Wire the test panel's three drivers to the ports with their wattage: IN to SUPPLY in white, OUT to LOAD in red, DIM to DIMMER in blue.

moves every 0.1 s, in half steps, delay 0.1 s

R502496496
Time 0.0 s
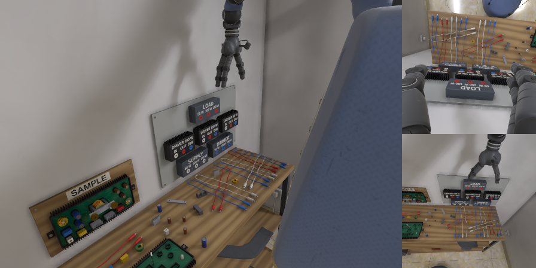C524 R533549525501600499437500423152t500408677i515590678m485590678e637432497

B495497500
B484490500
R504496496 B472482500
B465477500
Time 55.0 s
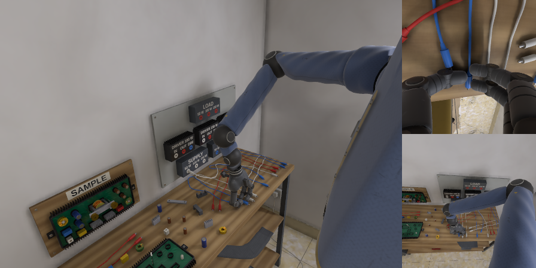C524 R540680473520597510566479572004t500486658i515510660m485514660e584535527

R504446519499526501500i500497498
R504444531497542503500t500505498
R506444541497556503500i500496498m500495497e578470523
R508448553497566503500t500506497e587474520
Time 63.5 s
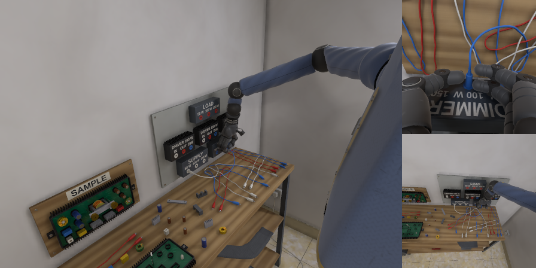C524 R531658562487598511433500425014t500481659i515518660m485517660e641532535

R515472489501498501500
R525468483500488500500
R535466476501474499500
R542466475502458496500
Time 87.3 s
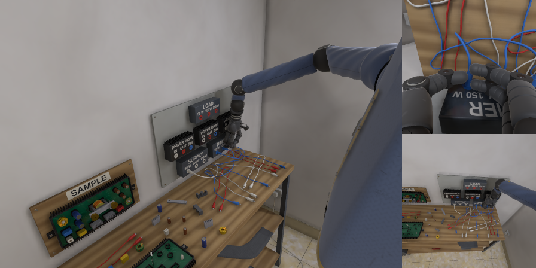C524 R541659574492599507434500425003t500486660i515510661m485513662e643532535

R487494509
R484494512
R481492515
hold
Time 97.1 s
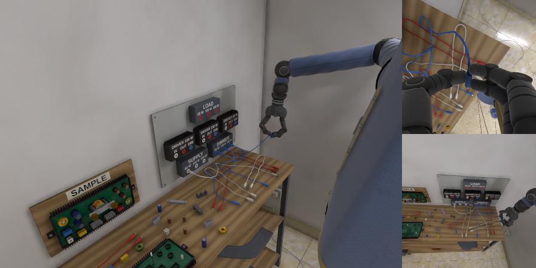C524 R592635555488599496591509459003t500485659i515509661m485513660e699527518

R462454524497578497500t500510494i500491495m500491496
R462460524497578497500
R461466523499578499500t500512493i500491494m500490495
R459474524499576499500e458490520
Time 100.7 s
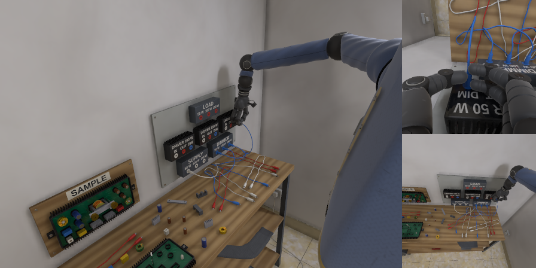C524 R552629587489599509434500425002t500486660i515508661m485513661e656520533

R480494516
R499496499500500500500
hold
hold
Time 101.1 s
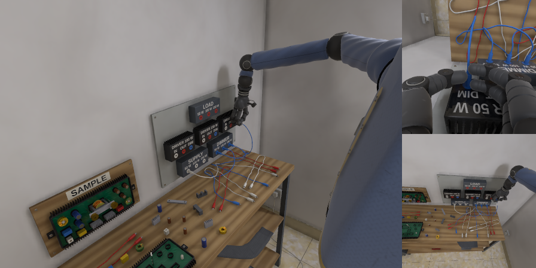C524 R552629587490599509434500425002t500486660i515508661m485513660e655520533

R496494498501500501500
hold
hold
R502496496
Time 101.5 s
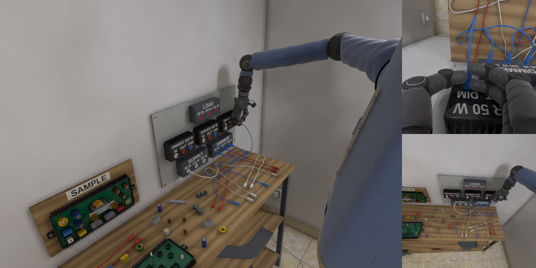C524 R552629587489599509434500425002t500486660i515508661m485513660e656520533

hold
hold
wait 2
Rt500517488i500488491m500486492
Rt500505495i500501496m500497497
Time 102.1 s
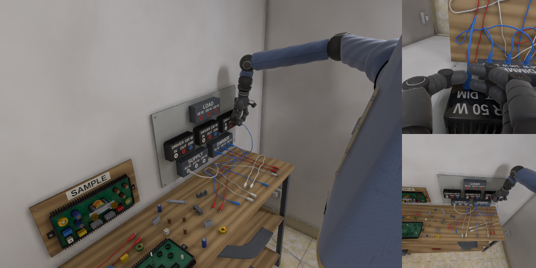C524 R552629587489599509434500425002t500486660i515508661m485513660e657520533

Rt500497499i500509499m500504500
Rt500496499i500510500
Rt500495500i500508501m500504500
Ri500503500m500502500
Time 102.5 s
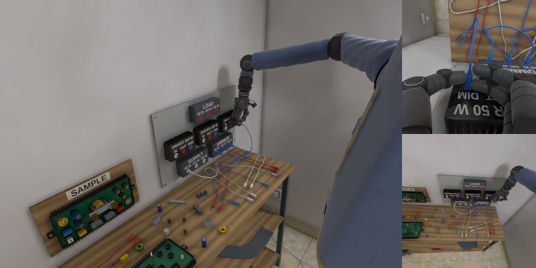C524 R552629586489599509434500425010t500483659i515516660m485516660e657520533

Rt500499500
R500492497
R505482493
R512474486500498500500
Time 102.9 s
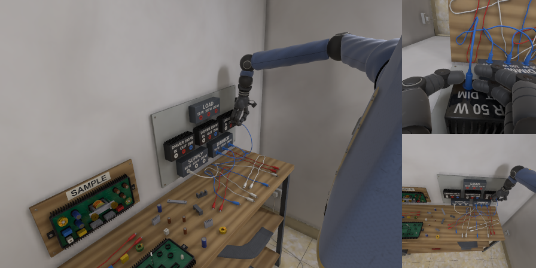C524 R552628586489599509434500425014t500481659i515517660m485517660e657520533

R521472478500488500500
R529474473501476499500
R534478469501460499500
R537482466500446497500
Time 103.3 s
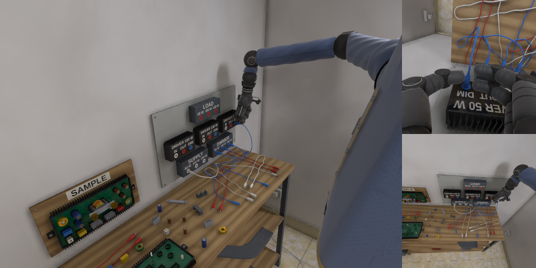C524 R558623581488599508448501415013t500481659i515517660m485517660e665519531

R538488462502434496500
R540492460502428496500e539498489
R541496459503426497500e540500487
R541498459503424497500e537502487
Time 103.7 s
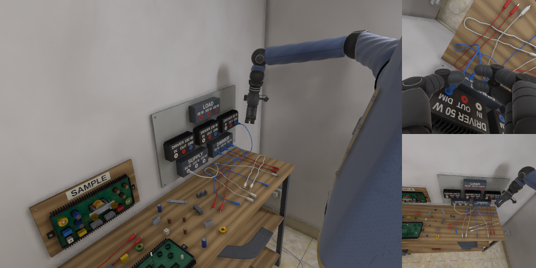C524 R565621574487599504491503400013t500481659i515517660m485517660e673519529

R541504459503424497500e537506487
R538506459503424497500e533510489
R538510459503424500500e532508487
R538514459503424500500
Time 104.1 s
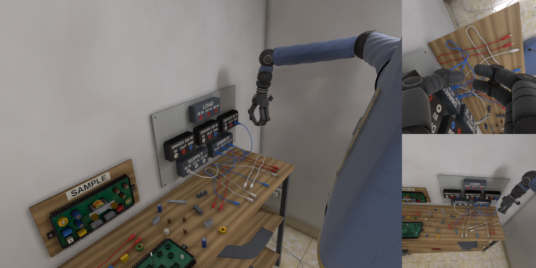C524 R574623566487599500546506412013t500481659i515517660m485517660e682520525

R537516460503424500500
R537520460503424500500
R537524460503424500500
R535526462501424501500
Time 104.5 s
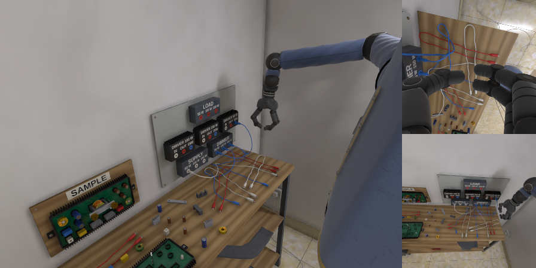C524 R582627558488599495587508451013t500481659i515517660m485517660e689522522

R534530460501424501500
R534534460501426501500
R533538462503426503500
R533544462500426503500e512504492
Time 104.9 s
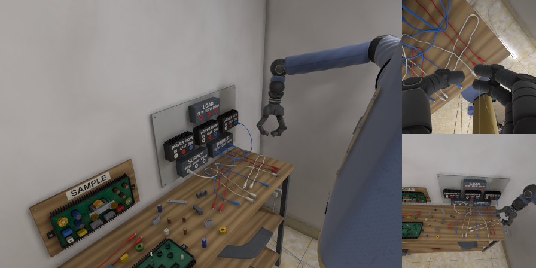C524 R590635549491599490599510505013t500481659i515517660m485517660e694524520

R532550464500428503500
R530554467500432503500
R528556469500440503500
R522554474500448503500
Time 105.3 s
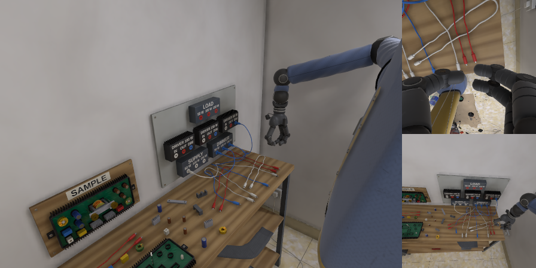C524 R596647542494599486583512554013t500481659i515517660m485517660e697526519

R518548478499458501500
R515542484499468501500
R509532489500478500500
R506522492501486501500
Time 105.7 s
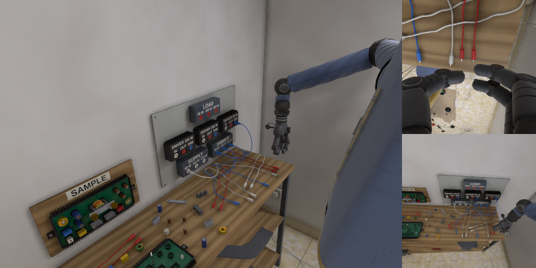C524 R600658538497599484564514576013t500481659i515517660m485517660e695528519

hold
hold
R499498499500500500500
R496508501
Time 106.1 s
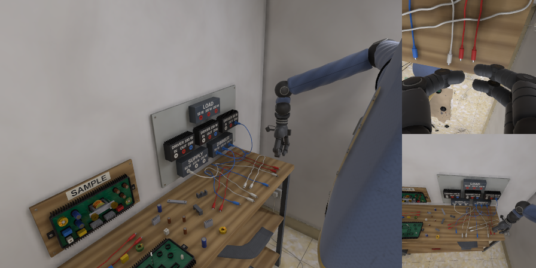C524 R601660538497599484560514579013t500481659i515517660m485517660e695529520

R490520504
R487532507499500501500e471498516
R486542508497500503500
R483550511496500504500
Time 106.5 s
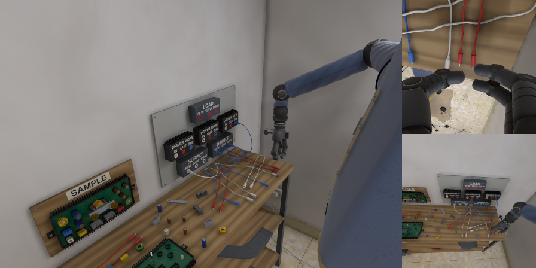C524 R598666540497599483560515579013t500481659i515517660m485517660e691529522

R486554508496500504500
R490548504
R494540500500500503500
R499528499
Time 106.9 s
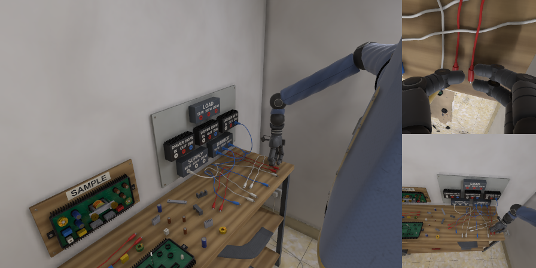C524 R596677541495598480560519578013t500481659i515517660m485517660e683531525

R501518499
R500508497
hold
Ri500500501
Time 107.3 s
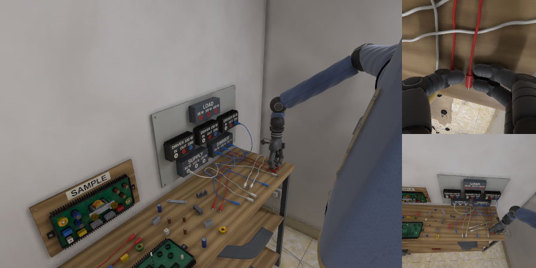C524 R595681542495598480559519578013t500481659i515517659m485517660e682533526

hold
hold
Ri500501502
hold
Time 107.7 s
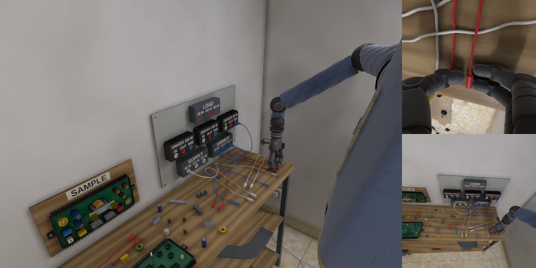C524 R595681542495598480559519578013t500481659i515516659m485517660e682533526

Rt500502500i500500502m500498500
Rt500505500i500496501m500495500
Rt500505500m500495500
Rt500504500i500495500m500495500
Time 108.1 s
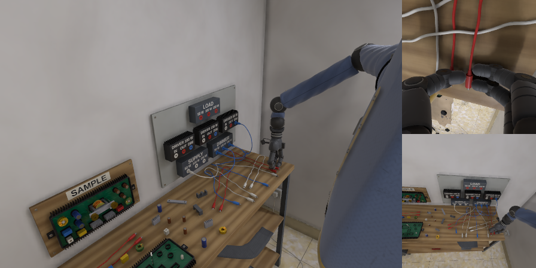C524 R595681542494598481560519578007t500484659i515514660m485515660e682533526

Rt500499500i500495501m500499500
Ri500495500
Ri500495500
Ri500495500
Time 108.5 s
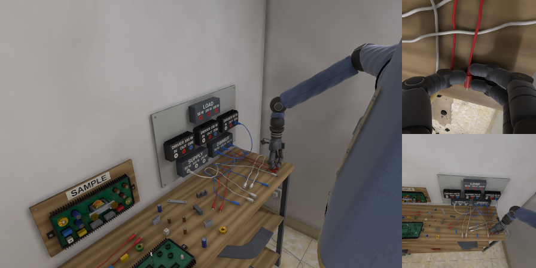C524 R595681542495598481559519578005t500484659i515509660m485513661e682533526

Rt500502499i500499499m500498499
Rt500504498i500498498m500496498
hold
R500488497
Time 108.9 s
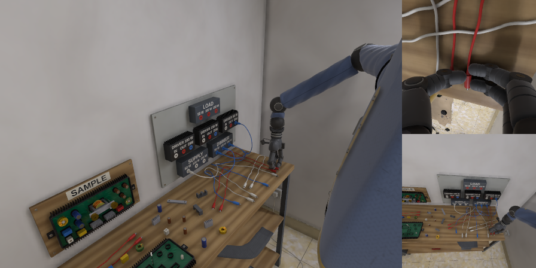C524 R595681542495598480559519578004t500484659i515508660m485512660e682533526

R500474497
R499458499500506500500t500505498i500497498
R494444500500512500500m500496498
R491430503500524500500i500496498
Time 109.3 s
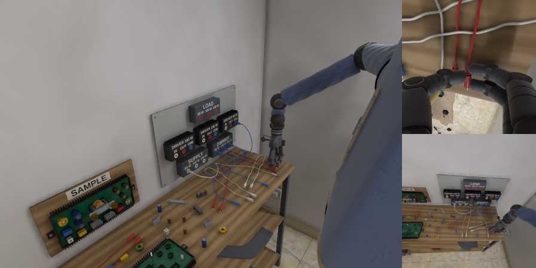C524 R595675542494598481562519576003t500484659i515508660m485512660e684532525

R488420505501538499500t500506497m500495498
R483414508500552497500i500495498
R478408509500562497500t500507496i500495497m500494497e527484488
R475410512500570497500e522484488
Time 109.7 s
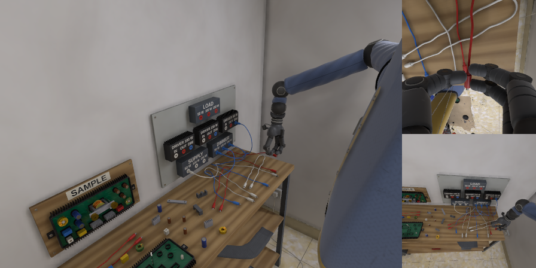C524 R591656544489598485586517548003t500485659i515508660m485512660e693528521

R473416512500574497500t500508496i500494497m500493497e516488491
R470424512500576497500e509490497
R470430514500576497500t500509495i500493496m500492496e500490500
R470436514499578499500
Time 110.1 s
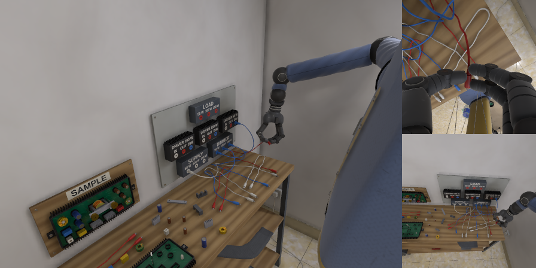C524 R585639548484598493599515494003t500485659i515508660m485512661e696525519

R468444513499580499500t500510494i500492495m500491495
R465450516497580497500
R465456516497580497500
R464462517499582499500t500511493i500491495m500490495e467482514
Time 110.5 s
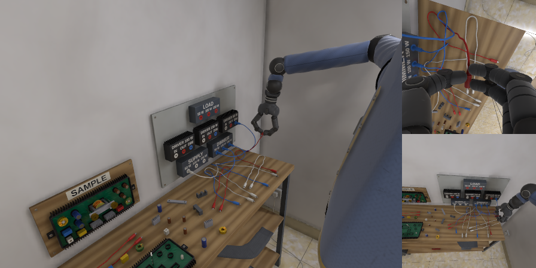C524 R578629552484599501578513439003t500485659i515508660m485512661e692523521

R464466517499582499500e464484517
R463470518499582499500t500512492i500490494m500489494e455488520
R463480518497582500500e448490521
R461484520497582500500t500513492i500489494e445488521
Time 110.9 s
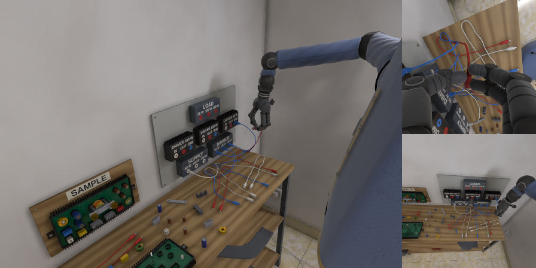C524 R570624557488599507529511405003t500485659i515508660m485512661e682520525

R460488521497582500500
R457494524499582501500t500514491i500489493m500488493
R457500527499580501500
R457506527499574501500t500515491i500488493m500487493e433496519
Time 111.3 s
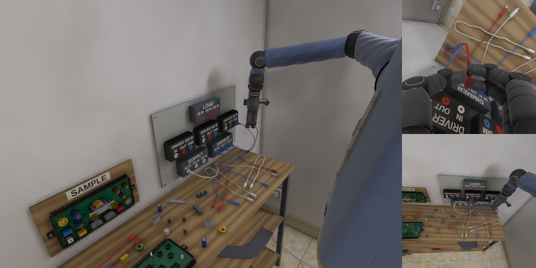C524 R561623563494599511469508405002t500485659i515508661m485512660e669518530

R458510528499566501500e430480516
R461510528500548503500t500516490i500487492e437478512
R462510527501530501500t500517489m500486492
R469510523501516501500
